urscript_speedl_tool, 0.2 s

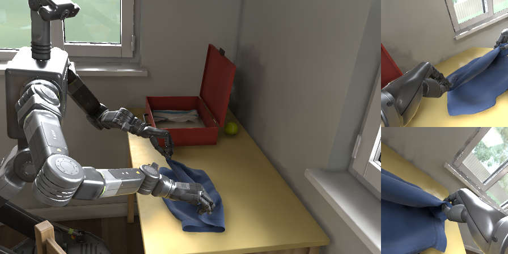R 95 763 994, 47 88 5, 88 -47 10, 0, tips 22 63 116, 20 86 129, 4 43 124, -13 69 122, -27 71 110. L -30 730 1274, 46 84 -29, -89 45 -9, 0, tips 15 -44 124, 24 -48 125, 5 -49 127, -13 -47 122, -28 -49 109. Base. Camera 818, 3 43 90, 100 -8 0

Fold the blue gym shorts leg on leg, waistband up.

speedl(in_tool([0.003, -0.025, 0.009, -0.06, 0.00, -0.01]), a=5) # right
rq_move(255) # right
set_thumb([0.000, 0.000, 0.000]) # right
set_index([0.000, 0.000, 0.000]) # right
set_middle([0.000, 0.000, 0.000]) # right
set_ring([0.000, 0.000, 0.000]) # right
set_little([0.000, 0.000, 0.000]) # right
speedl(in_tool([0.001, 0.070, 0.022, 0.06, -0.08, -0.04]), a=5) # left
rq_move(255) # left
set_thumb([0.000, 0.000, 0.000]) # left
set_index([0.000, 0.000, 0.000]) # left
set_middle([0.000, 0.000, 0.000]) # left
set_ring([0.000, 0.000, 0.000]) # left
set_little([0.000, 0.000, 0.000]) # left
set_base([0.000, 0.000, 0.00])
